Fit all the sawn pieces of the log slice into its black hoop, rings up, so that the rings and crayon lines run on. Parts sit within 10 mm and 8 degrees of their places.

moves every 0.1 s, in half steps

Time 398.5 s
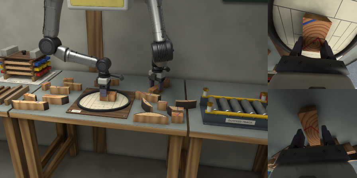C524 R540655606500600500578500437053e536575532 L461654577500600500483500401053e384584590

R500500500499500499477 L500500500500500500510
L500500500500500500507
hold
hold
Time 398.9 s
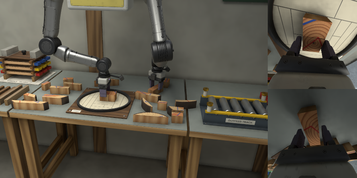C524 R540655606500600500578500437049e536575532 L461654577500600500483500401063e384584590

hold
hold
hold
hold
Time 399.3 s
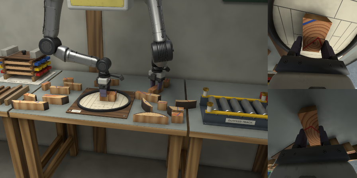C524 R540655606500600500578500437038e536575532 L461654577500600500483500401060e384584590

R500494500 L500492500
R500480500 L500470500
R500462500 L493456502500502500484
R500440500 L481458507500510500500
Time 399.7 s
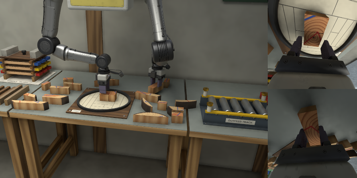C524 R540649606500600500578500437038e536574530 L460647577500600500482500402060e382583590

R496430499500496500500 L460470515500522500500
R483442492500488500500 L432480528500534500500
R462462482500474500500 L409488536500546500500
R439478469500456500500 L392494540500554500500
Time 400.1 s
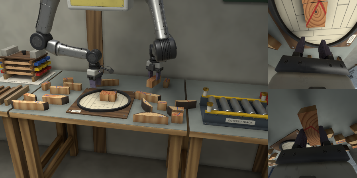C524 R534638603501600500586499450038e538571525 L444643583500600500454500411044e368579599

R420486458499440501500 L386498543500560500500
R405492450499428501500 L385500545500560500500e412434571
R398498446500424500500 L384500546500560500500
R395500444500422500500 L382500545500560500500
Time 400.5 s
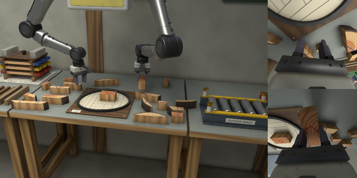C524 R516636594501600500600499494038e542566520 L421643592500600500423500436044e349565613

R394500445499422501500 L382502542500560500500
R397498448499424501500 L385500545500560500500
R398500446499424501500 L384502546501560501500
R396500445500422503500 L383506543501560501500
